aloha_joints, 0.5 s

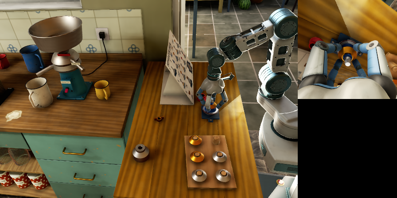R joints 62 -73 -2 129 0 54 -64, 410 -92 920, 0 0 -100, 25 97 0, 53, tips 0 -36 157, 37 0 157, 0 36 157, -36 0 157. Torso joints 547. Base. Camera 441 922 1769, 21 -75 -63, -97 -22 -7
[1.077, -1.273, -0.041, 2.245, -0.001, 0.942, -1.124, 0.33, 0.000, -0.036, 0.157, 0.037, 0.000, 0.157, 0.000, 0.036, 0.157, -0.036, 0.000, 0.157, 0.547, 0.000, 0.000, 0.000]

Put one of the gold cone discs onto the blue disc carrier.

[1.151, -1.356, 0.030, 2.229, 0.000, 0.885, -1.115, 0.36, 0.000, -0.039, 0.157, 0.040, 0.000, 0.157, 0.000, 0.040, 0.157, -0.039, 0.000, 0.157, 0.546, 0.000, 0.000, 0.000]
